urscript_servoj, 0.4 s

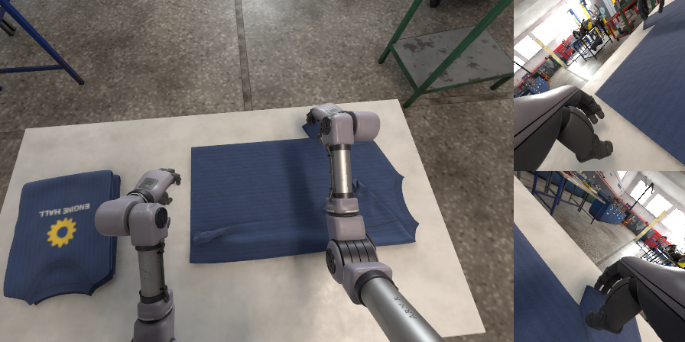R joints 25 -2 83 12 -69 -21, 629 -218 47, 8 1 -100, 93 35 8, 40, tips 15 19 124, 23 75 125, 5 74 125, -13 75 122, -34 75 110. L joints -8 0 124 9 -76 -15, 431 246 49, 9 2 -100, -96 26 -8, 40, tips 15 -19 125, 23 -74 125, 5 -74 125, -13 -74 122, -34 -75 109. Torso joints 454. Base. Camera 216 -2 741, 36 -2 -93, -4 -100 0
servoj([0.4392, -0.0316, 1.4547, 0.2057, -1.2035, -0.3629]) # right
rq_move(149) # right
set_thumb([0.015, 0.019, 0.124]) # right
set_index([0.023, 0.075, 0.125]) # right
set_middle([0.005, 0.074, 0.125]) # right
set_ring([-0.013, 0.075, 0.122]) # right
set_little([-0.034, 0.075, 0.110]) # right
servoj([-0.1332, -0.0029, 2.1726, 0.1485, -1.3262, -0.2633]) # left
rq_move(149) # left
set_thumb([0.015, -0.019, 0.125]) # left
set_index([0.023, -0.074, 0.125]) # left
set_middle([0.005, -0.074, 0.125]) # left
set_ring([-0.013, -0.074, 0.122]) # left
set_little([-0.034, -0.075, 0.109]) # left
set_torso([0.454])
set_base([0.000, 0.000, 0.0000])

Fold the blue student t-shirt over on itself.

servoj([0.4539, -0.0249, 1.4323, 0.2160, -1.2005, -0.3683]) # right
rq_move(164) # right
set_thumb([0.015, 0.024, 0.124]) # right
set_index([0.023, 0.072, 0.125]) # right
set_middle([0.005, 0.073, 0.125]) # right
set_ring([-0.013, 0.071, 0.122]) # right
set_little([-0.033, 0.072, 0.109]) # right
servoj([-0.1085, 0.0168, 2.1567, 0.1881, -1.3419, -0.2856]) # left
rq_move(165) # left
set_thumb([0.015, -0.024, 0.124]) # left
set_index([0.023, -0.072, 0.125]) # left
set_middle([0.005, -0.073, 0.125]) # left
set_ring([-0.013, -0.071, 0.122]) # left
set_little([-0.033, -0.072, 0.109]) # left
set_base([0.000, 0.000, -0.0001])
